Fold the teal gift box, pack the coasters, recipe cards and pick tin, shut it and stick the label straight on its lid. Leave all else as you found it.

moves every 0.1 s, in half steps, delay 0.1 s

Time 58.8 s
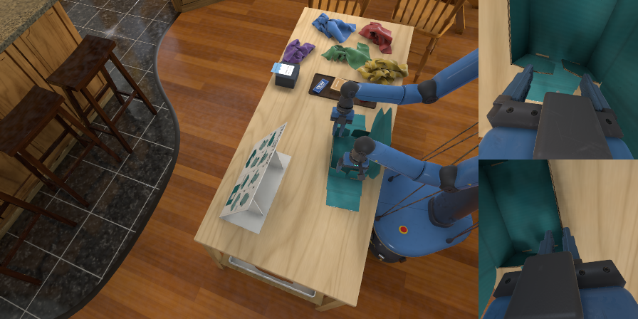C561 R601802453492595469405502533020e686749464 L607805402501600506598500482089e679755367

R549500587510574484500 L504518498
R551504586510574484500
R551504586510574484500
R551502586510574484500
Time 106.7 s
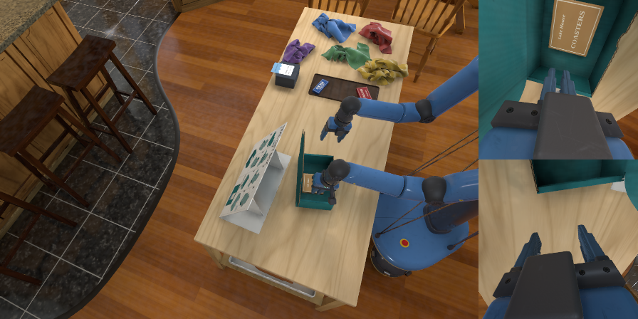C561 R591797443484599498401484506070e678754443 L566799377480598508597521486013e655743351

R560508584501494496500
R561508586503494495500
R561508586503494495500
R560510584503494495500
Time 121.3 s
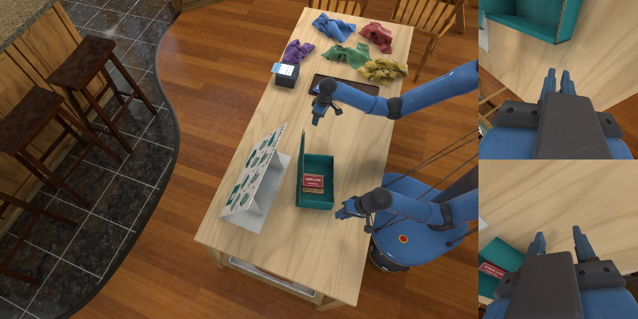C561 R581801474498600500566501575052e657768459 L587804350458591504590542493013e683786343

R521508607501566497500
R521506607500566500500
R519506608500568500500
R519506608502568499500
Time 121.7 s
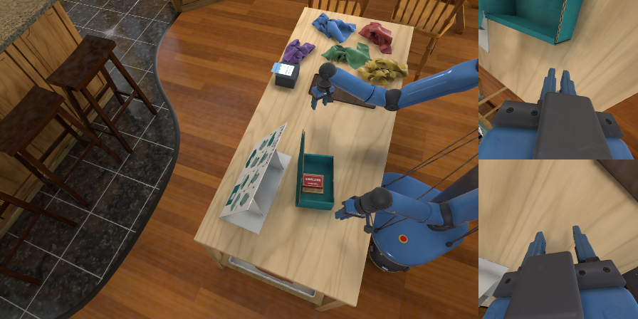C561 R585803497500600500595500532052e657766469 L587804351458591504590542493013e683786343

R521508607502566499500
R520508605500566500500
R520508605500568500500
R519506608501568502500
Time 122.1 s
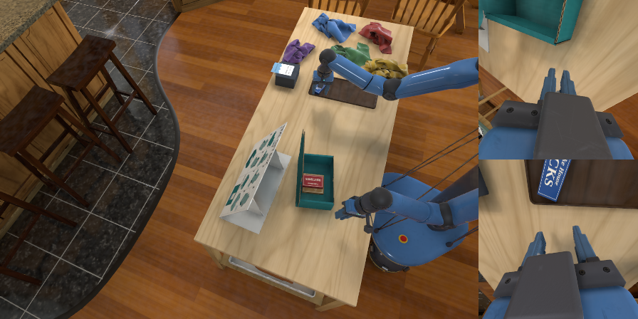C561 R589805521500600499598500481052e657762481 L587804351458591504590542493013e683786343

R519506608503566501500
R518506600502562499500
R512502559500538500500
R505500520
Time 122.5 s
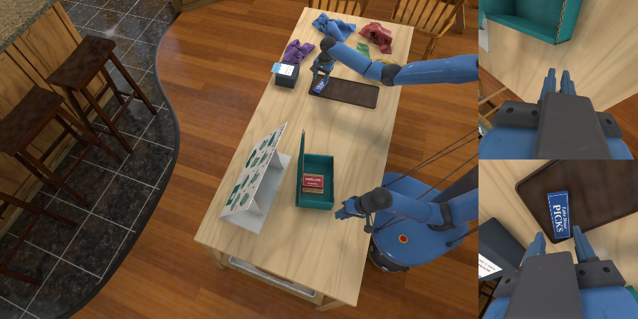C561 R593806543500600500579499438052e656753493 L587804351458591504590542493013e683786343

hold
R499498498502500499500
hold
hold
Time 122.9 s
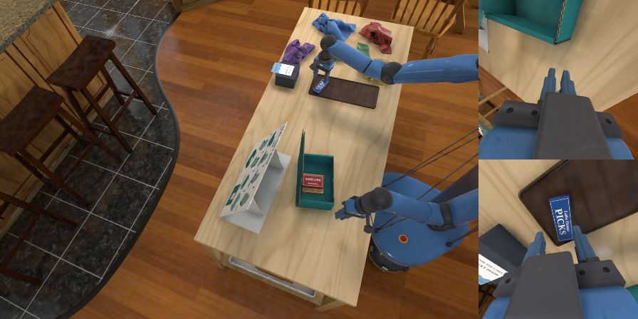C561 R593806544500600500577500437052e656751495 L587804350458591504590542493013e683786343

R509532495
R517564488501500502500
R514566491
R504548499
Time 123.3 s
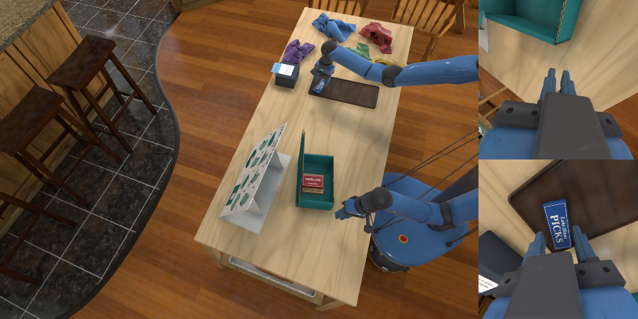C561 R596815542500600500577500437052e658755493 L587804351458591504590542493013e683786343

R500526500
hold
hold
R502500499500500500483
hold
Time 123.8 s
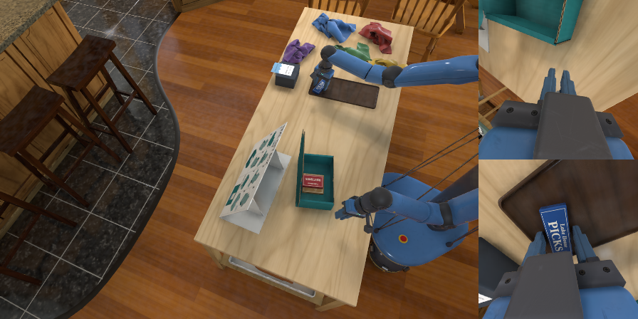C561 R596820542500600500578501437052e659755493 L587804351458591504590542493013e683786343

R500500500
hold
hold
hold
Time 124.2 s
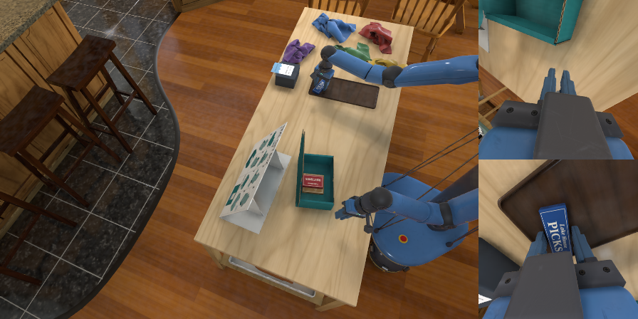C561 R596820542500600500577500437041e659755493 L587804351458591504590542493013e683786343

hold
hold
R499456492500496500495
R497418480500488500500
R490426448500464500500 L502500499
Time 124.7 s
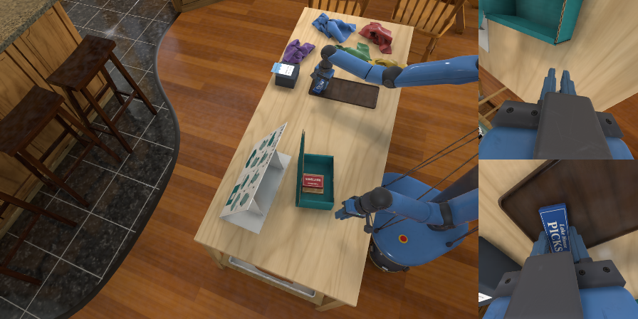C561 R596817542500600500578501438039e659756492 L587804351458591504590542493013e683786343

R484454417499440498500
R480474401499430498500
R479484397500430500500
R481486397498430501500
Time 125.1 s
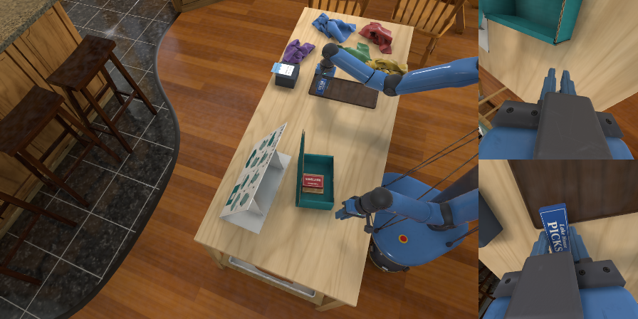C561 R593805526500600501596501471039e659762484 L587804351458591504590542493013e684786343

R481486398497428499500
R480486399499428498500
R480486399500430500500
R480486399502430506500
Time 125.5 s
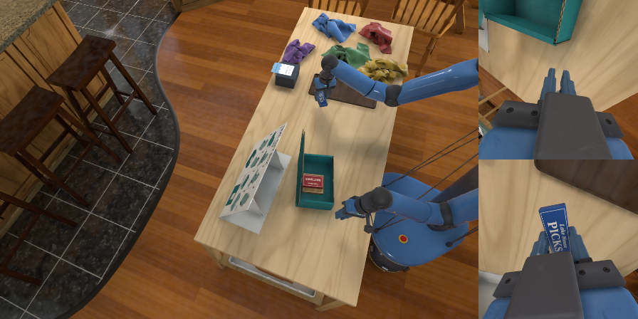C561 R588802504500600500597500525039e659766473 L587804351458591504590542493013e684786343

R478484400504430511500
R478486400506430511500
R477488398505430507500
R479490397503430503500
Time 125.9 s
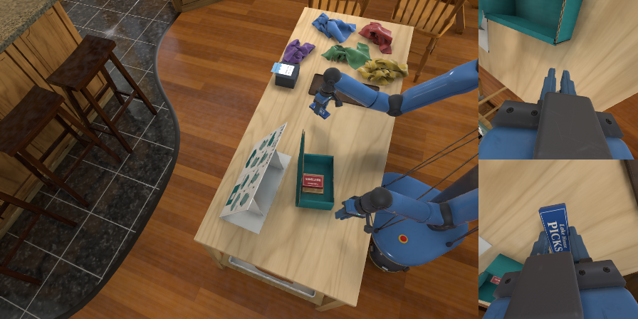C561 R584799482493600502570503571039e660770463 L587805351458591504590542493013e684786343

R480492399503432501500
R480494399502438499500
R481496398501448496500
R481498398500470494500
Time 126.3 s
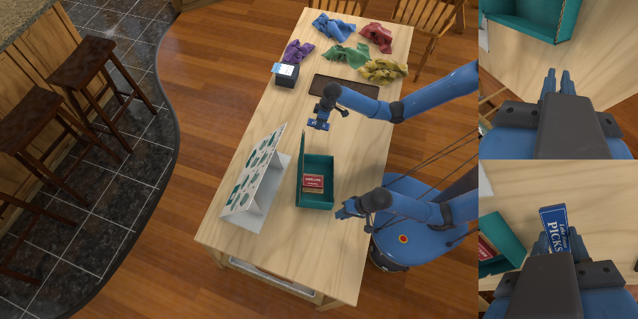C561 R579798459492600500527502596039e658769454 L587805351458591504590542493013e684786343

R481498398499490492500
R481498398499500492500
R481498398499502492500
R481500398
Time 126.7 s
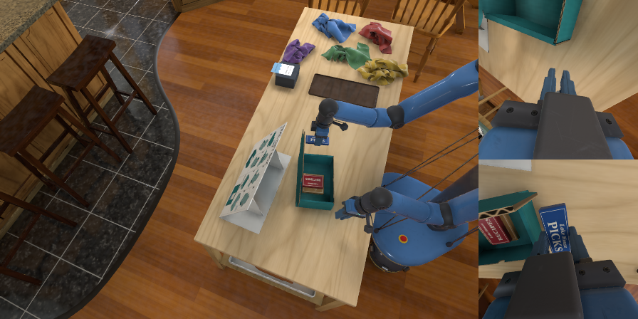C561 R575797437498600500513501599039e652764444 L587805351458591504590542493013e684786343

R481498398
R481498398
R480498401
R480498399
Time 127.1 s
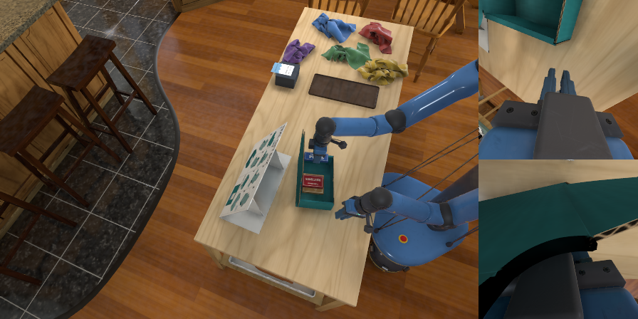C561 R571797414500600500514500599039e647757433 L587805351458591504590542493013e684786343

R482498405
R490498440
hold
hold
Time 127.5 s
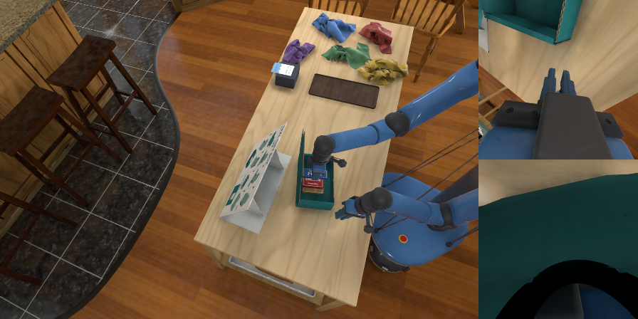C561 R568797396500600500514500599039e642748423 L587805350458591504590542493013e684786343

hold
hold
hold
R498528501502500499500
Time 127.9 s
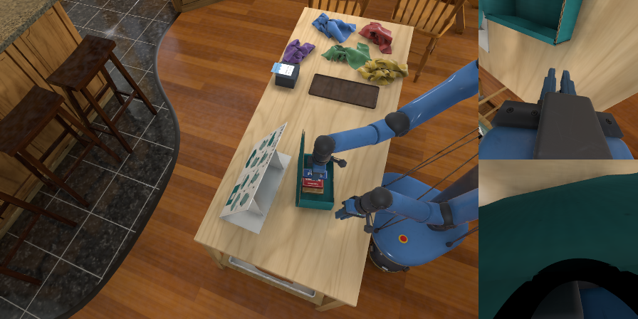C561 R568797396500600499514501599039e642748423 L587804351458591504590542493013e684786343

R498554501
R500558500
R500548500
R500534500
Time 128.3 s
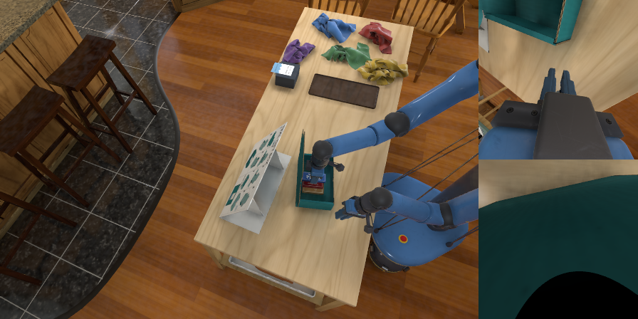C561 R567806396500600500514500599039e642747423 L587805351458591504590542493013e684786343

R500522500500500500513
R500510500
hold
hold
